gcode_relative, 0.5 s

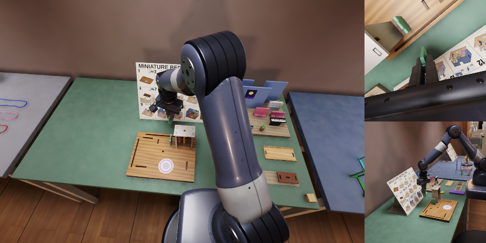R 484 261 135, 0 0 -100, 36 93 0, 5. Base. Head 5 55. Camera 13 161 787, 57 5 -82, 10 -100 0

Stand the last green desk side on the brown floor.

G91 G1 X-68.2 Y53.6 Z-47.3 A0.0 B-0.2 C17.6 S0.0
